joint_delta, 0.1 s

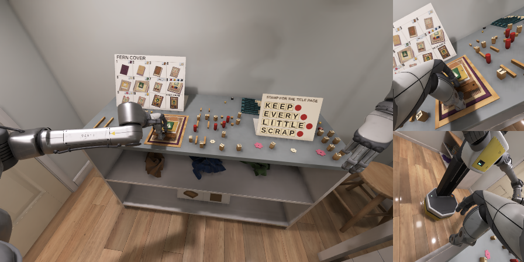R joints 67 85 -59 99 134 -100 -101, 497 -421 153, 0 0 -100, -71 71 0, 62, tips 12 12 134, 26 90 136, 7 90 135, -11 43 71. L joints 52 67 -67 119 36 -55 83, 656 235 35, 6 -21 -98, -100 -2 -6, 7, tips 17 -35 123, 18 -67 124, 7 -48 68, -11 -46 61. Torso joints 649. Base. Head 8 41. Camera 139 11 535, 74 10 -66, 14 -99 0

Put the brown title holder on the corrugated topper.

R500500500500500500500501t499500500i500500500m500500500r500500500 L478500510489497535510493t500493498i501507497m500500500r500500500 E500500
